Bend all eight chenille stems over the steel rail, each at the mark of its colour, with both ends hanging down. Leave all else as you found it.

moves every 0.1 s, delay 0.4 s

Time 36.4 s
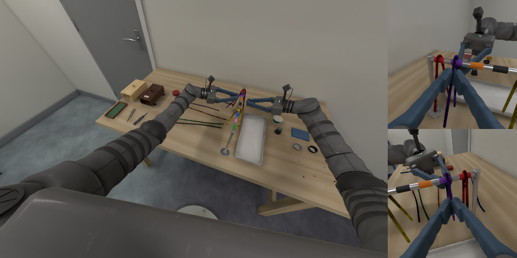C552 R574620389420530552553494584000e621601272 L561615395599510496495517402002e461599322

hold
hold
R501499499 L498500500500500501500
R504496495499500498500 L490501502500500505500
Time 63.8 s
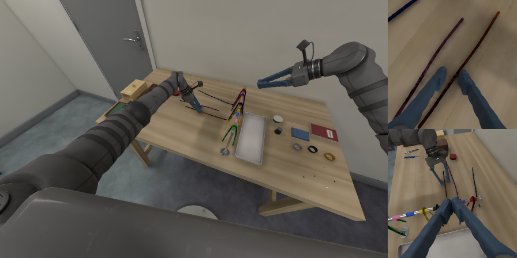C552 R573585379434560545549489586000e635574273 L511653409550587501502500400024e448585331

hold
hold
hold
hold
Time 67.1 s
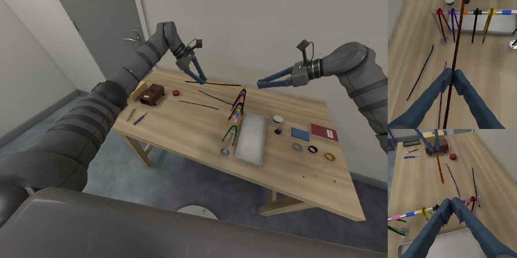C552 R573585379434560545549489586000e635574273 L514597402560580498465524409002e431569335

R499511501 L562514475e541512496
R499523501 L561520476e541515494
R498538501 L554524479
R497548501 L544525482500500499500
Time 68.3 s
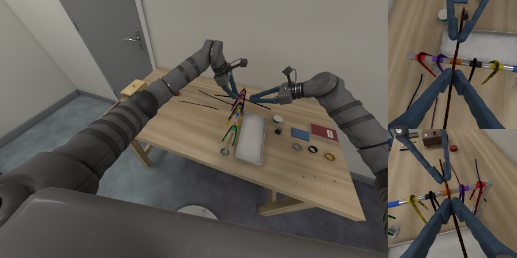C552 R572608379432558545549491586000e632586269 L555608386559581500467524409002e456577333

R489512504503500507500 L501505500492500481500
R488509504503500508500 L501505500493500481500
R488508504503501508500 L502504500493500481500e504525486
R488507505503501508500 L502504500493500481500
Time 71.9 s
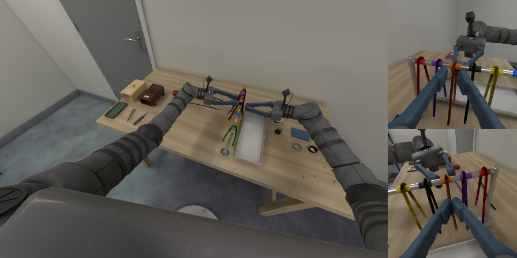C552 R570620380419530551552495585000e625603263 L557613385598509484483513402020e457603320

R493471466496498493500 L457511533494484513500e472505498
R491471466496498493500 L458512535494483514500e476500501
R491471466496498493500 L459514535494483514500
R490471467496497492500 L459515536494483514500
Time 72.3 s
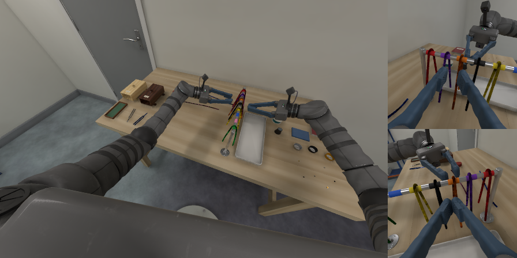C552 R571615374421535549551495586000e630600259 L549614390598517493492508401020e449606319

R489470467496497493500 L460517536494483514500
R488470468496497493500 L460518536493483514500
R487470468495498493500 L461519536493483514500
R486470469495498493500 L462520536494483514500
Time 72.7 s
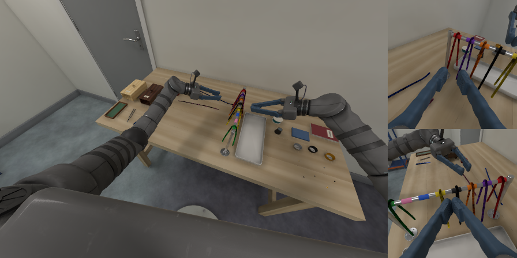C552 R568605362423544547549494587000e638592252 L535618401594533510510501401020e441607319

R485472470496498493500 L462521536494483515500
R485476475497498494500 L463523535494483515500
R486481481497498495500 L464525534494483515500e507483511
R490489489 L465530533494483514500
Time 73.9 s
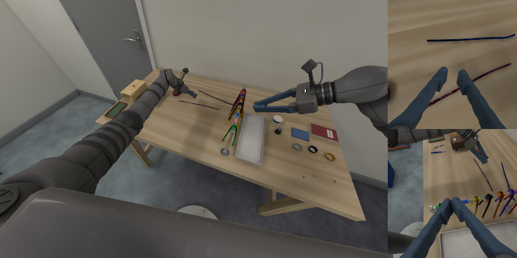C552 R558585341431561538544495590000e644576251 L501641434554573541562498421020e440593328

hold
L499506501501501499500
L498517503503503496500
L499523503504504494500
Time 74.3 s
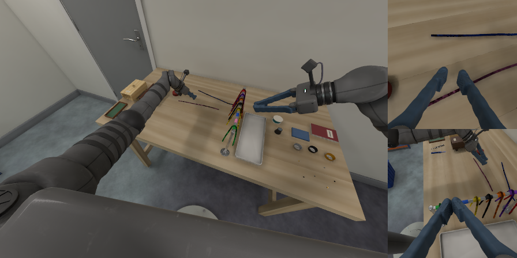C552 R558585341430561538544495590000e644576251 L500645435549576542565500424020e441592328

L499522502504503494500
L500514499503504497500
L499508495500505500500
L497504488497508504500
L496503480495512508500
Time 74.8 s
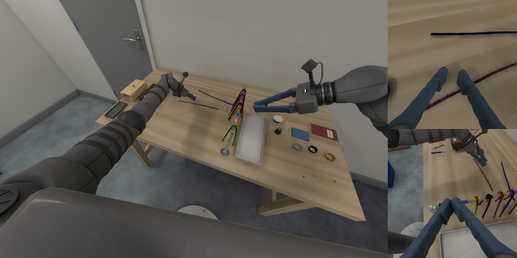C552 R558585341430561538544495590000e644576251 L499649435553574542563500422020e442593328

L494503474494515510500
L493503470493517512500
L493503469493517512500
L493503469494517512500
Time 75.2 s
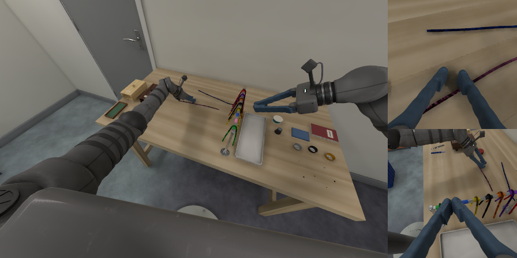C552 R558585341430561538544495590000e644576251 L499652434556572540558500419020e443593328

L493503471495517512500
L494503473496516511500
L495499479496514509500
L496492485497513507500
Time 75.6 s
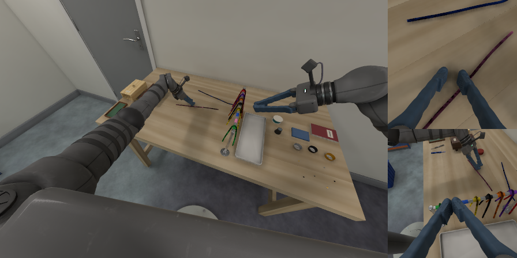C552 R558585341430561538544495590000e644576251 L498653427553580527545501411020e441590329

L495484489498514506500
L495477488499516505500
L493478484499517505500
L492485480499517504500
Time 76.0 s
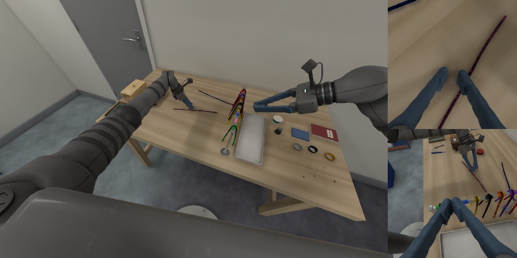C552 R558585341430561538544495590000e644576251 L496653416544589512525501403020e439588330

L494492482499513503500
L496497489499508502500
hold
hold
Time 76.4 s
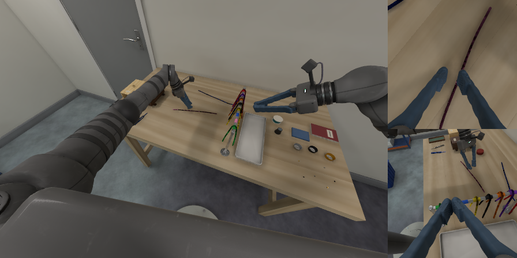C552 R558585341430561538544495590000e644576251 L494647412539592504509501400020e438583332

L499500499
hold
hold
L500511502
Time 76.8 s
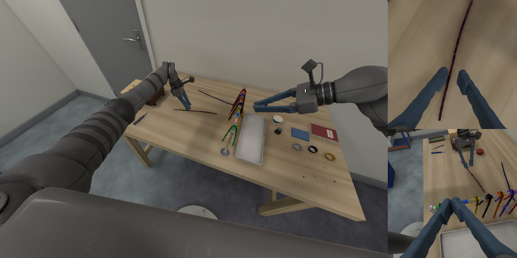C552 R558585341430561538544495590000e644576251 L492645408537593499497500400020e435582332

L500520504
L500524504
L500520502
L499514501
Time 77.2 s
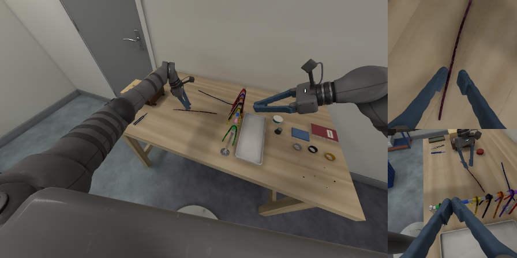C552 R558585341430561538544495590000e644576251 L492645408537593499496500400020e434582332

L500509500
hold
hold
L500503500
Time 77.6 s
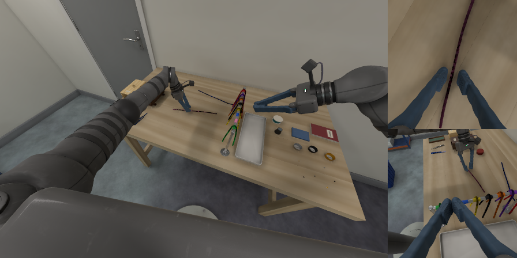C552 R558585341430561538544495590000e644576251 L492652409537593498496499400020e439583332

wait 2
L501503500500500500490
L501504500500500500490
L501504500500500500490
L500503499500500500486
L500503499
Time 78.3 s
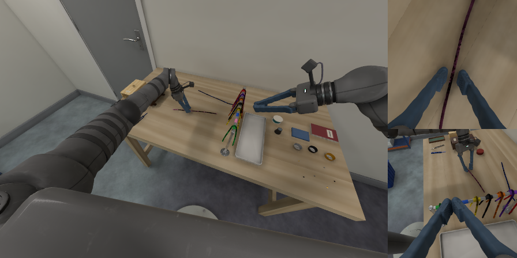C552 R558585341430561538544495590000e644576251 L492653409537593499497500400020e439584332

hold
hold
hold
hold
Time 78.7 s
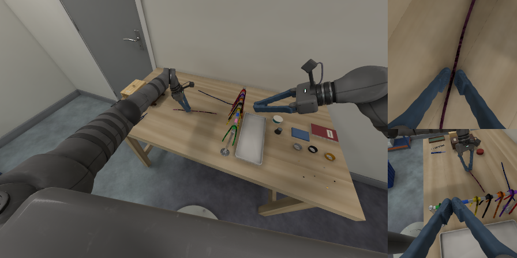C552 R558585341430561538544495590000e644576251 L492654409537593499497500400009e439584332

hold
L500494499
L501484498
L501469495500502499500
L501457490501503499500e475496500
L501449482501506498500
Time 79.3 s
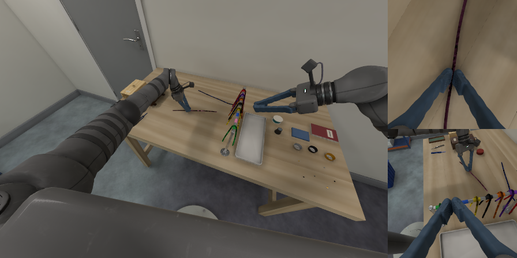C552 R558585341430561538544495590000e644576251 L492654409537593499497500400002e439584332

L502445475502508497500
L503444469502509496500
L503445464502510496500
L504448460502510496500
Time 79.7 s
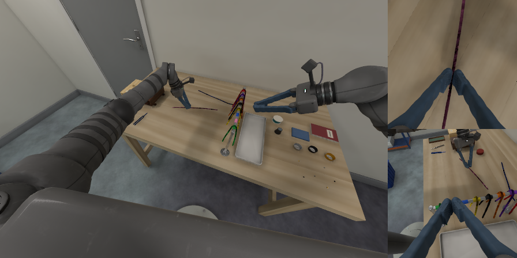C552 R558585341430561538544495590000e644576251 L492644407537593499495501400002e433583332

L505450457502511496500e472494494
L506453455502511496500
L507455453502511496500
L508457451502510497500
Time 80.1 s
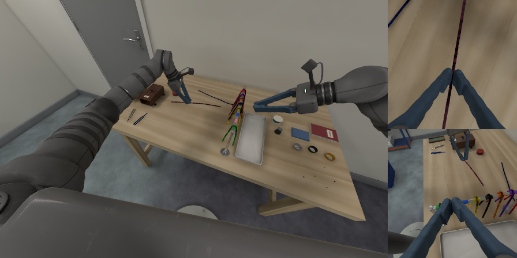C552 R558585341430561538544495590000e644576251 L493625396540591499485506401002e421581330

L508459450502510497500
L508466455502509497500
L506474463501508497500
L504485477500505498500e496501498
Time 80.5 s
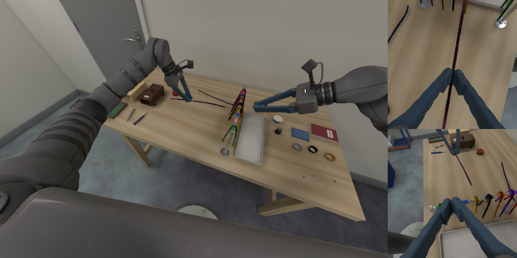C552 R558585341430561538544495590000e644576251 L495611383544590498475510404002e411579328

L502492489
hold
hold
hold
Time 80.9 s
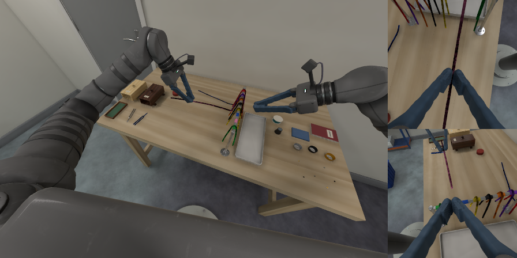C552 R558585341430561538544495590000e644576251 L497599368546589496466514407002e406577327

L511501496502499503500
L524502492503499506500
L541502486
L551501481
L557504478e545506511
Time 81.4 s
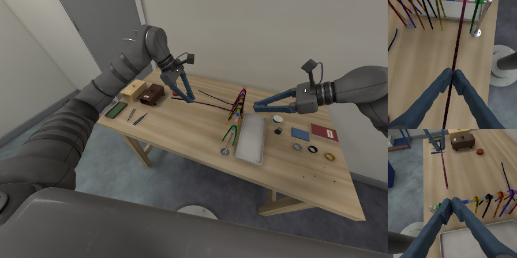C552 R558585341430561538544495590000e644576251 L497597365547588495464514408002e406577326

R500501500 L558508476e547510508
R499510500 L558514477500500500500e546514505
R498523501 L555519478e544515502
R497537501 L549523480e539517499
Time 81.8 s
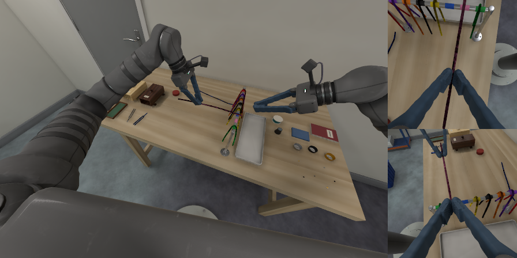C552 R558585341430561538544495590000e644576251 L508598361542591497464514408002e414576330

R497547501 L540523484500500499500
R498552500501500502500 L526519490499499494500
R498551500502500504500 L513513495496499489500
R498542500503500505500 L505508498494500484500
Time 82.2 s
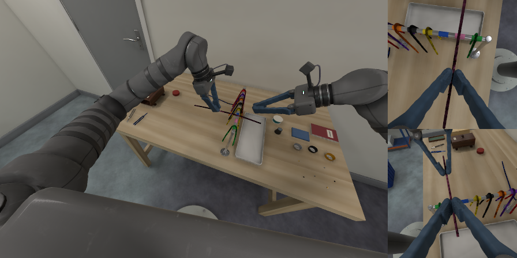C552 R558588342430561538544495590000e644577250 L528602354541591497464514408002e430579333

R497532501503500506500 L502507499493500481500
R496524502503501507500e494520489 L502506499492500480500
R494520503503501507500 L501506499492500479500
R490517503503500508500 L501506500492500479500
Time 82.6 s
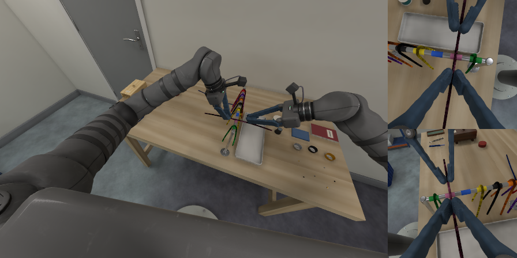C552 R557605342429559538544495590000e643583246 L539608349546589496465514408002e436587330

R489515504503500507500 L502506499492500480500e494540470
R489513505503500507500 L502506499492500480500
R489510505503500507500 L503506499492500480500
R489508505503500508500 L503505499492500480500
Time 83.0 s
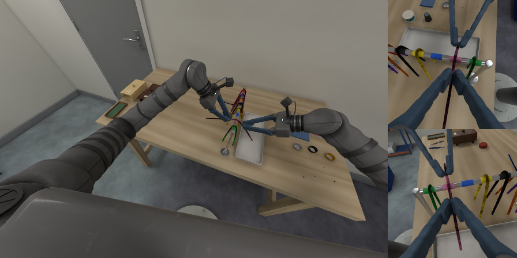C552 R555614342425552540544495590000e641590242 L539610349564576488467513406002e431600323

R489506505503500508500 L503505499492500479500
R488505504503501508500 L503504499492499479500
R488504505503501507500 L503504499492499480500
R489502504502500506500 L503504499493499482500
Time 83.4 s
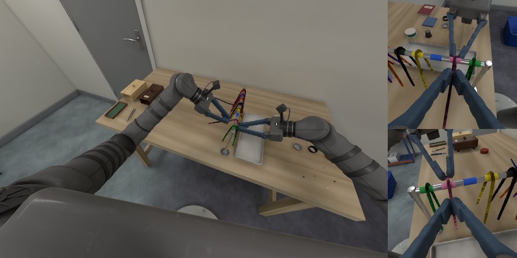C552 R552619344421544542544496589000e638596241 L540612349580557482470512405002e430612314

R491500504502500505500 L503503499494500486500
R494500502 L502502500497500491500
R498500501 L501501500498500495500
R505499498500500501500 L501501500499500496500
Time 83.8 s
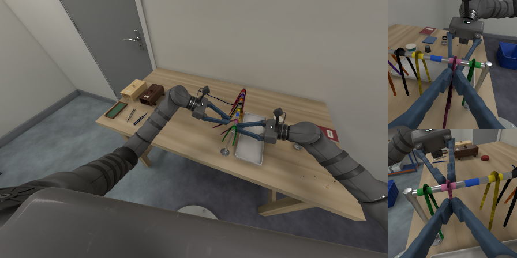C552 R548621345417536543545497589000e635602240 L541613348591535478473509404002e431622304

R513499495 L501501500498500494500e507507491
R523498491 L501501500497500493500
R529497488 L501501499497500492500
R523497491 L501501499
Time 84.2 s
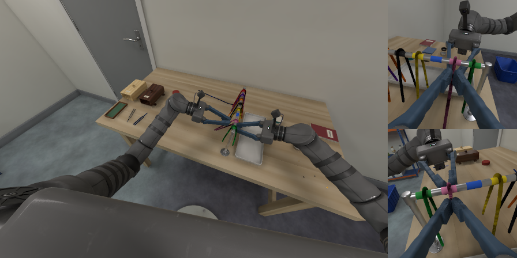C552 R546621346416531544545497589000e633605241 L542614348595522476474508404002e433626299

R513498495
hold
R501500500
hold
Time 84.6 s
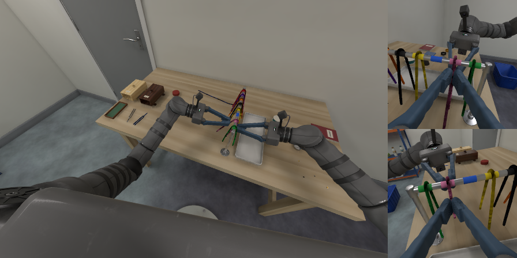C552 R552620344416531544545498589000e635603236 L542615348596514476475507404002e435628296

hold
L500500500499500500518
hold
hold
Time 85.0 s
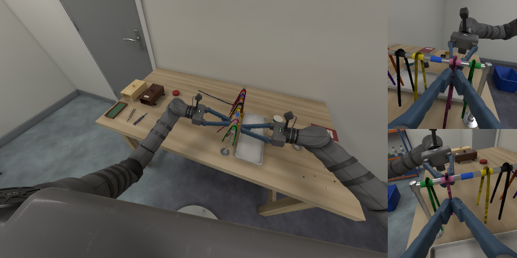C552 R555620342416531544545497589000e636601235 L542615348596511476475507403002e436628295

hold
hold
hold
hold
